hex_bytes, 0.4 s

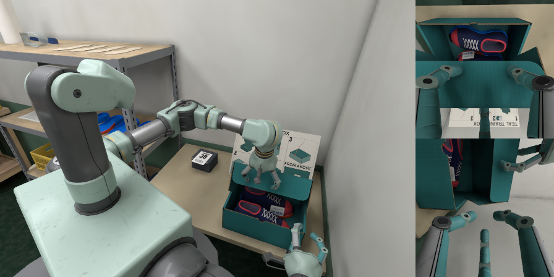R 286 585 421, 39 6 92, 45 -88 -13, 36, tips 0 -26 146, 23 13 146, -23 13 146. L 198 536 628, 12 95 29, -98 16 -10, 92, tips 0 54 147, 47 -27 146, -46 -27 147. Base. Camera 800, 0 51 86, 100 1 0

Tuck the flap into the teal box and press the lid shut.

800800800800800800BF48008008008008008008008008008918628948867147F55B18008007F2800800800800800800800800800
